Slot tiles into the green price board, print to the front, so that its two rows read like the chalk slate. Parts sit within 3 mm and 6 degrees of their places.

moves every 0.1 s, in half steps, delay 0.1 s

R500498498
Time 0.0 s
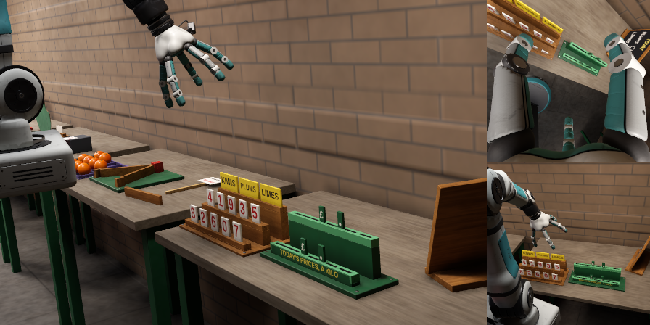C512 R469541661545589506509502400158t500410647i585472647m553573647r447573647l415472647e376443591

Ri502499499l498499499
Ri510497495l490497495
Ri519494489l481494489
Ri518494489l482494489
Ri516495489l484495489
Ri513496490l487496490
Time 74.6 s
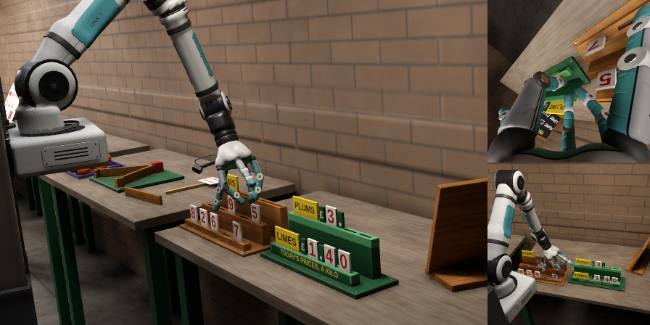C512 R489618676525590463586497552020t500482647i613463629m511515647r490514647l388464630e437470674

R471564518502500502500
R487552507
R496536499
R498522498
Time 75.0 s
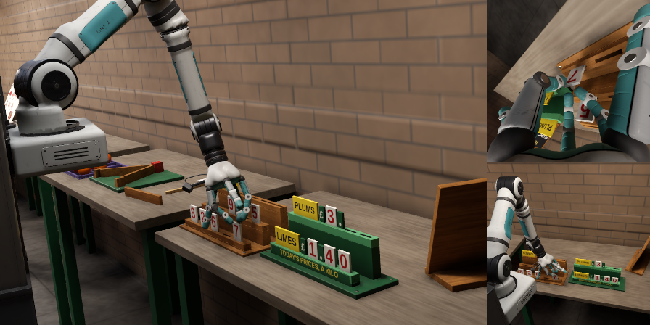C512 R482632681524590464586498551020t500482647i613463629m511515647r490514647l388464630e441479683

R499510496
R500502498
hold
hold
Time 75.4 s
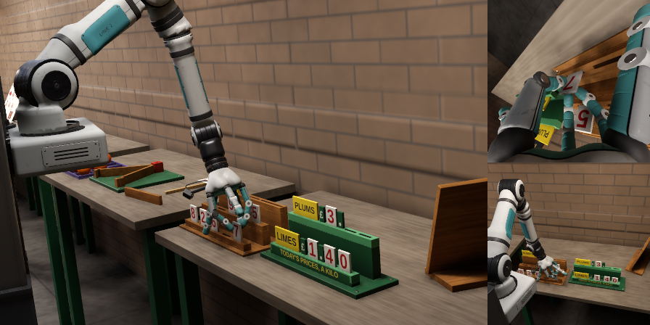C512 R482635681524591465586497551020t500482647i613463629m511515647r490514647l388464630e442481684

hold
Rt500503500m498497500r502497500
Rt500505500m497496500r503496500
Rt500505500m497496500r503496500
Rt500505500m497495500r503496500
Rt500505500m497495500r503496500
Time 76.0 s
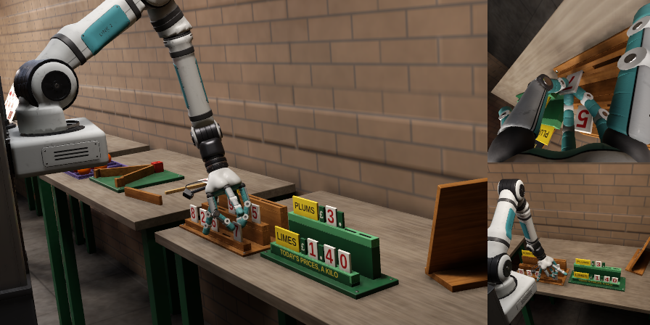C512 R482635681524591465586497551012t500486647i613463629m508511647r492511647l388464630e442481684

Rt500505500m496495500r503495500
Rt500505500m495494501r504495501
Rt500505497m496495497r504496497
Rt500513491i497501502m492489491r509489491l502501501
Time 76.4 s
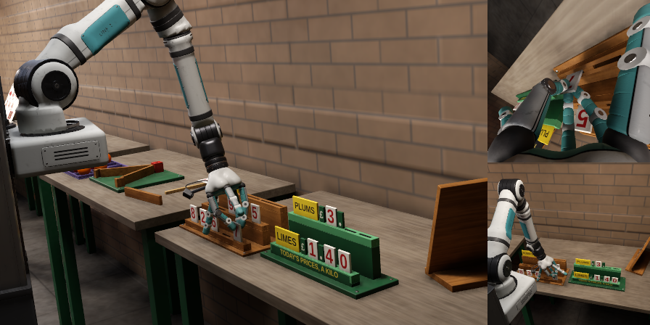C512 R482635681524591465586497551006t500490648i613463629m507508650r493508649l388464630e442481684

Rt500521484i494502505m487483483r513483484l505502504
R499494496t500523483i494502505m486482483r514483484l507502506
R499482496i494502505r514482484l506502505
R498466498t500522485i494502505r513482485l504501503
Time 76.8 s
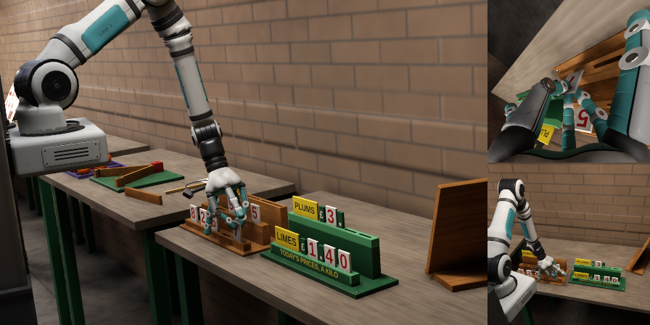C512 R482634681524591465586497551002t500491646i607465634m506507647r494507647l396466637e442481684

R498450498i494502505
R505434493i494502504l502501502
R517420482i494502504
R528414469i494502504
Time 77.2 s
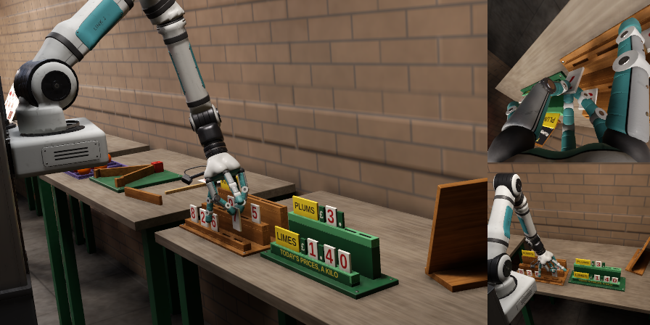C512 R483623680524591465586497552002t500491646i600467639m506507647r494507647l399467639e437473680

R542414458502500502500i493502504
R552420448
R561428440502500502500
R566442437502500502500i497501501l499499499
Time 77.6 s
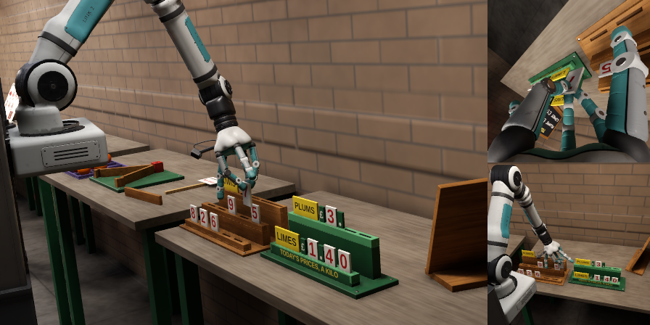C512 R493605671523591466586497552002t500491646i593469643m506507647r494507647l402468641e432462668

R571454432502500502500
R574466427505500503500i497501501
R578476424505500503500
R580486424505500503500
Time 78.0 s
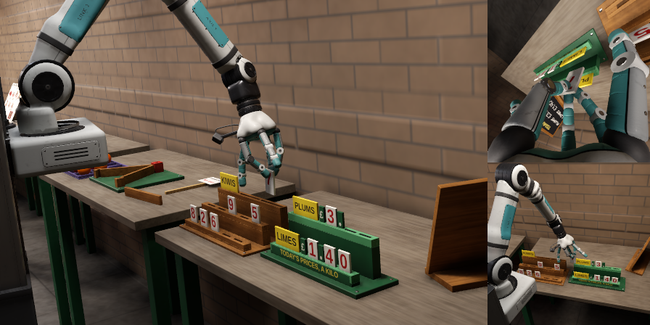C512 R508597657521593470586497551002t500491646i590470644m506507647r494507647l403468642e433460657

R580494424504500501500
R580496424504500501500
R578498424504500501500
R578498424504500501500
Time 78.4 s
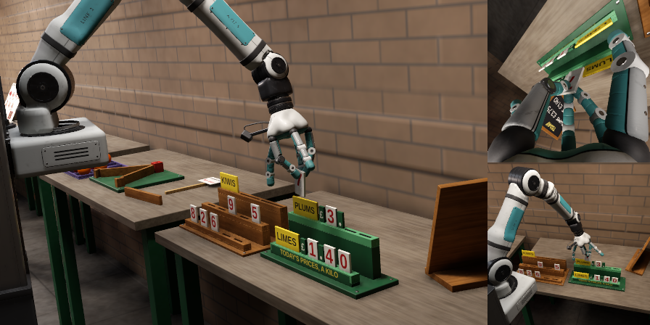C512 R526596641519594473586498551002t500491646i590470645m506507647r494507647l403468642e440464649

R578500424504500501500
R576508425502500502500
R573522429502500502500
R556538445
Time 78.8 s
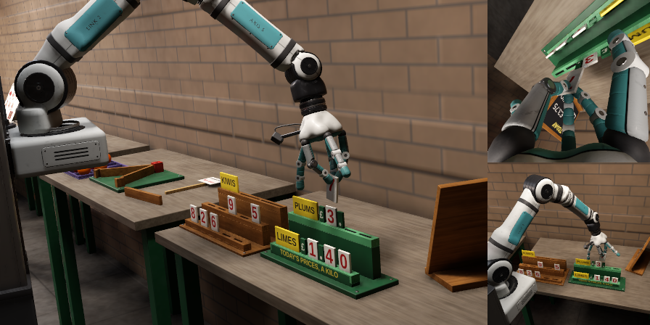C512 R542597625517596476586498551002t500491646i590470645m506507647r494507647l403468642e450473641

R529556471
R507556492
R498542500
R497524503
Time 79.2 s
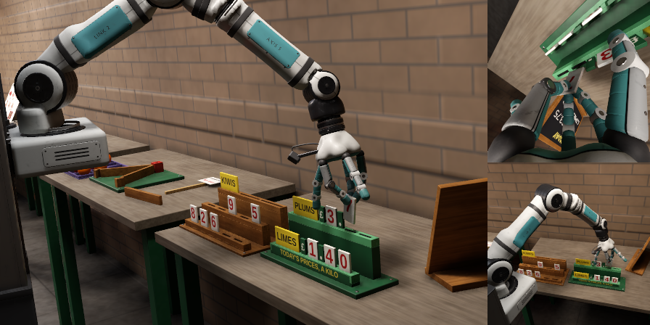C512 R549608620516596476586498551002t500491646i590470645m506507647r494507647l403468642e458484637

R496512501
R498504500
hold
hold
